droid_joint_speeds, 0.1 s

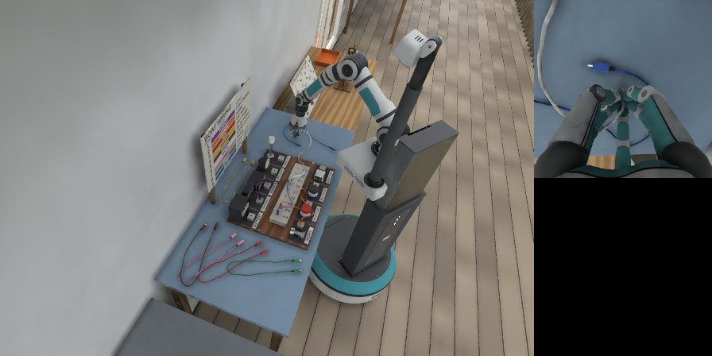R joints -14 47 99 9 33 20, 586 155 846, -1 8 -100, 97 -22 -3, 4, tips 0 -11 145, 10 -3 145, 6 8 144, -5 8 145, -9 -3 145. Torso joints 734. Base. Camera -632 1113 2196, 55 -35 -76, -49 -87 4

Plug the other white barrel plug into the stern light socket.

[0.01, 0.00, 0.01, -0.03, -0.05, 0.02, 0.96, 0.000, 0.000, 0.000, -0.027, 0.013, -0.013, 0.000, -0.011, -0.017, 0.008, -0.006, -0.012, 0.018, 0.004, -0.013, 0.000, 0.000, 0.000, 0.00]
